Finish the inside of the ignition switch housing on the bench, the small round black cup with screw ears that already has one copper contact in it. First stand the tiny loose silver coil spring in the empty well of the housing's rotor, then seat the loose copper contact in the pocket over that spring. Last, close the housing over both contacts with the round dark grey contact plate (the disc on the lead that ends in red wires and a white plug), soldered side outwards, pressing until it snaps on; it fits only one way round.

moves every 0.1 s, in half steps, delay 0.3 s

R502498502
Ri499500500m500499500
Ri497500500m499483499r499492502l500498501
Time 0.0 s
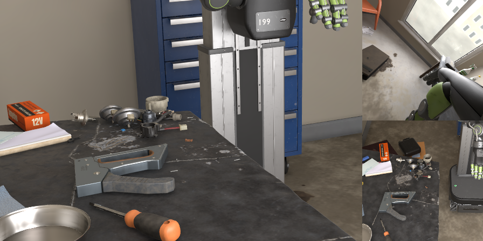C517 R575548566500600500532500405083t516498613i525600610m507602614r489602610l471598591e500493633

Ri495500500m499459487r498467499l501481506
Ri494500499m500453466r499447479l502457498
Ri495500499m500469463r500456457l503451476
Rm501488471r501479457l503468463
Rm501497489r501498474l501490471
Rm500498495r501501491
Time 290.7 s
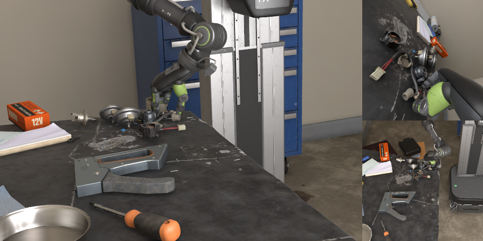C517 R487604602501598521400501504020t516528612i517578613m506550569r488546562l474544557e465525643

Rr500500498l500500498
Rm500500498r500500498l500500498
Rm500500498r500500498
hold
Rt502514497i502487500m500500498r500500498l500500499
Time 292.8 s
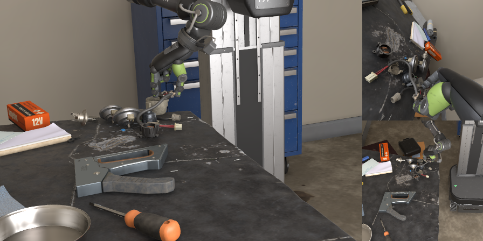C517 R487591601501598521400501504021t515527613i518578613m507551561r488548555l475545551e463525647

R502450502e500452500
R500440502e498452502
R500442502e498452502
R502448502e500454500
R502456502e500456498
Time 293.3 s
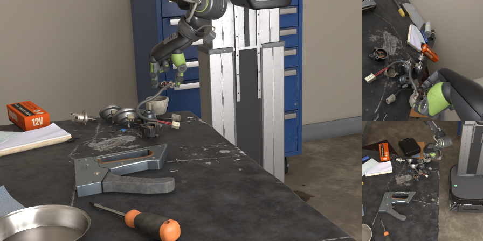C517 R487585601501598521400500504021t515527613i518578613m507551561r488548555l475545551e463520647

R502466500e501456496
R502482500e501470496
hold
hold
hold
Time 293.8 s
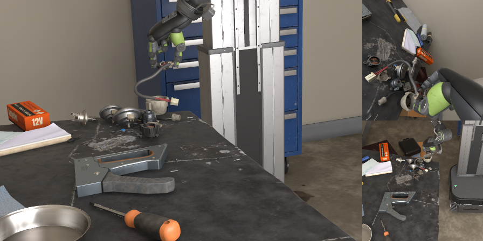C517 R487573601501598521400501504021t515527613i518578613m507551561r488548555l475545551e463508647

hold
R498498488
R494498471498498500500
R489498451494494501500t503513497i501489500l499501500
R487498439492492501500
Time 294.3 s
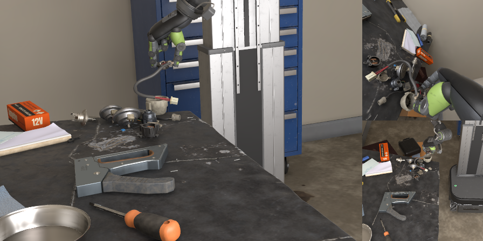C517 R487573601501598521400501504021t515527613i518578613m507551561r488548555l475545551e463506647

R483498430492492501500t503514496i501487499
R482498422492492501500t502516495i501484499
R482498418492490501500t502519494i502481498
R482500418490490500500t503522492i503478497
R483514426490490500500t503525491i503476497
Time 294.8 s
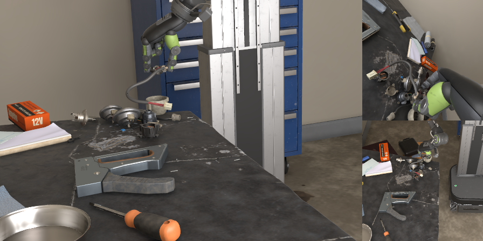C517 R484573589500599517400500499021t516527613i517578613m507551561r488548555l474546551e465505641

R484530434492492501500t504527489i504474495
R490556459494494501500
R495572482
R500570500
R501556504
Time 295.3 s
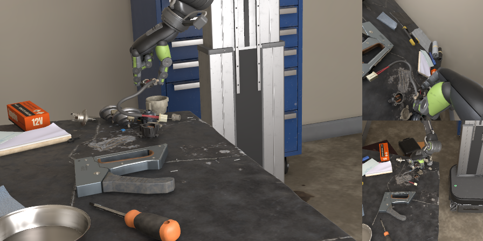C517 R479577568499599511400500491020t515528613i518577613m507551561r488548555l474546551e471503632

R503540504
R502528502
R502520502t504523492i502476497
R500516502t503515496i500485499l500500499
Rt503511497i500488499
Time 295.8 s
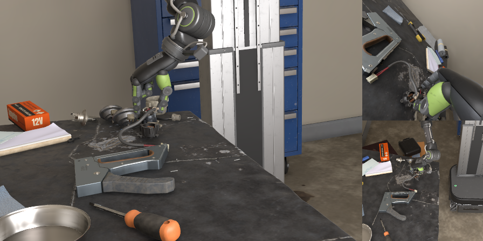C517 R479592567499600510400500491019t515529613i518578613m507551561r488548555l474546551e476505627

hold
Ri501490499
Rt502515496
hold
hold
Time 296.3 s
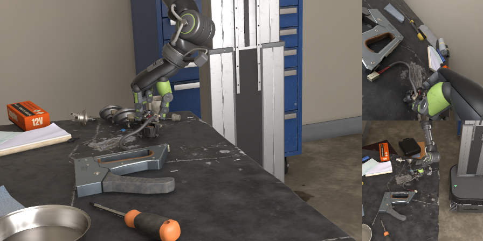C517 R479595567499600509400500491021t516525613i517576613m507551561r488548555l473546550e478506625

R500500502494494499500
R500502502489490496500
R501504504
R500504502496498499500
R500504502
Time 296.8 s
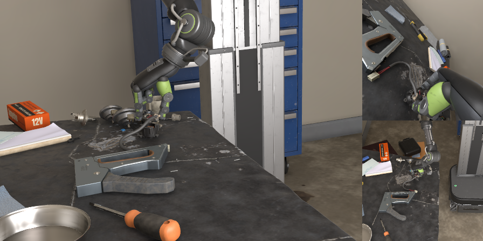C517 R479595567499600507401500488021t516525613i517576613m507551561r488548555l473546550e477506626

R502504500
hold
hold
hold
R501498504
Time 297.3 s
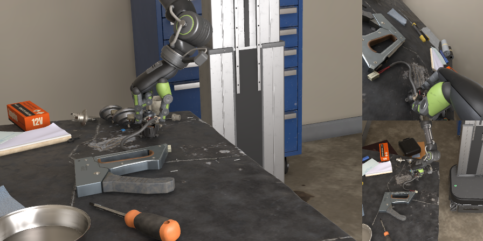C517 R479596567500600504401501486021t516525613i517576613m507551561r488548555l473546550e475506627

hold
R500500502t501515496l501500501
R500502500
hold
R502502502
R502502502
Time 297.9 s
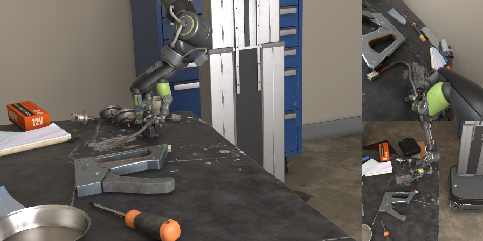C517 R479596567500600504401501486021t516526613i517576613m507551561r488548555l474546550e475506627

R500504502
R500504502
R502506502t502518495i502489499
R502506502t502521494i502486499
Rt503524492i502483498
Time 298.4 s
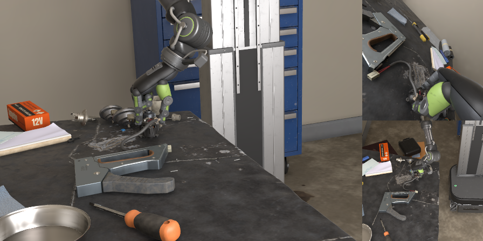C517 R479597567500600504401501486021t515526613i517576613m507551561r488548555l474546551e476506627

R502500502t502516496i500491500
Rt503515496
hold
hold
hold
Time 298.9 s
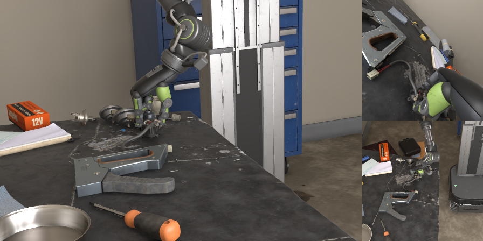C517 R479598567500600504401501486021t514526613i518576613m507551561r488548555l474546551e476507627

hold
R500500500
hold
R502502500
R502502502
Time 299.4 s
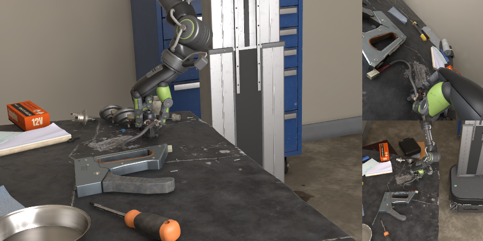C517 R479598567500600504401501486021t515526613i518576613m507551561r488548555l474546551e476507627

R502502502
Rt503518495i501488499
R500504502t504521494i502485499
Rt504523492i502482498
R500504502t504526490i502480497
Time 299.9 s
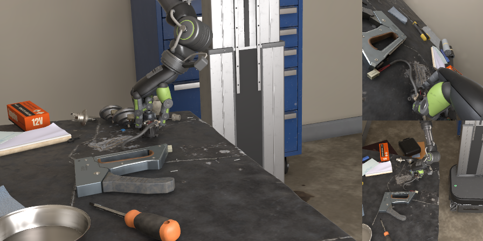C517 R479599567500600504401501486021t515526613i518576613m507551561r488548555l474546551e476507626

Rt505529489i503478496
Rt504529489i503475496
R498504502
Rt505528489
hold
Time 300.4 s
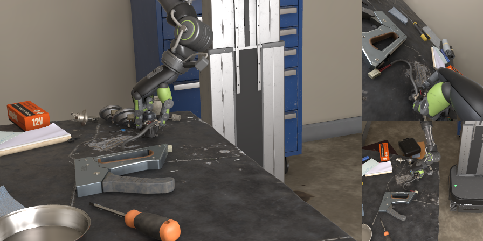C517 R479599567500600504401501486020t515527613i517577613m507551561r488548555l474546551e477507626

hold
R498506502
hold
R498508502
hold
hold
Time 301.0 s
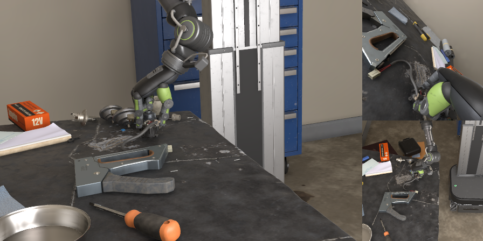C517 R479599567500600504401501486020t515527613i517576613m507551561r488548555l474546551e477507626

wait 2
R498506502
R498502502
R498500502
R498498502
R498494502
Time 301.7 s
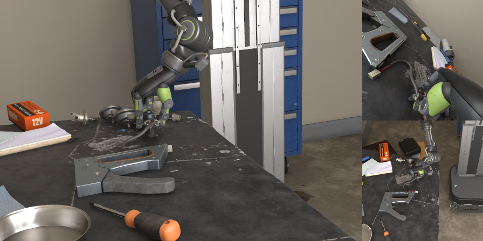C517 R479599567500600504401501486020t515527613i517576613m507551561r488548555l474546551e477507626

hold
R502492502t505526491i503479497
R502492502t504518495i502487499
Rt503514496i501491499
hold
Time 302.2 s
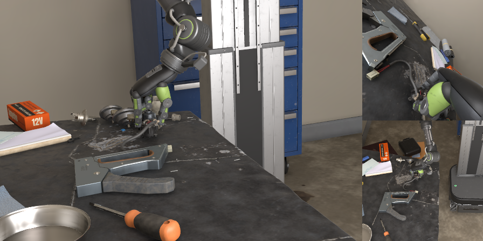C517 R478598567500600504401501486020t515527613i517576613m507551561r488548555l474546551e476507627

Rt502513497
Rt502512497i501488500
Rt502515496i502485499
Rt502517494i502482498
Rt501512497i501488500
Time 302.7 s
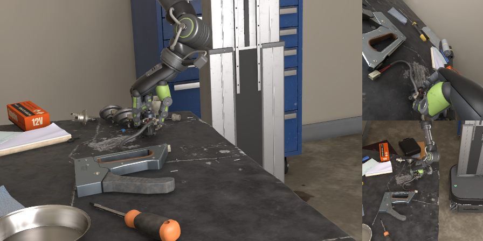C517 R478598567500600504401501486020t516528613i517579613m507551561r488548555l474546551e476506627

hold
R502502502
R502504502
hold
R500502502
